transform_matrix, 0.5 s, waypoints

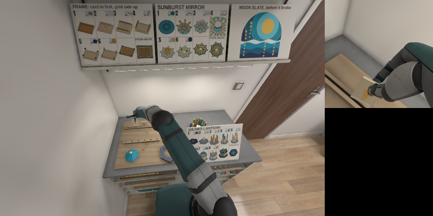R 676 430 957, -7 23 -97, 97 26 0, 0, tips 14 41 125, 16 55 126, 6 44 67. Base. Camera 23 175 1706, 74 1 -68, 1 -100 0
matrix: -0.247 0.967 -0.066 0.676 0.938 0.256 0.234 0.430 0.243 -0.004 -0.970 0.957; gripper: 0.000; thumb: 0.014 0.041 0.125; index: 0.016 0.055 0.126; middle: 0.006 0.044 0.067
base: 0.000 0.000 0.000

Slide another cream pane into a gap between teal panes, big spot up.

matrix: -0.056 0.991 -0.122 0.673 0.968 0.084 0.236 0.325 0.244 -0.105 -0.964 1.025; thumb: 0.015 0.048 0.123; index: 0.017 0.048 0.124
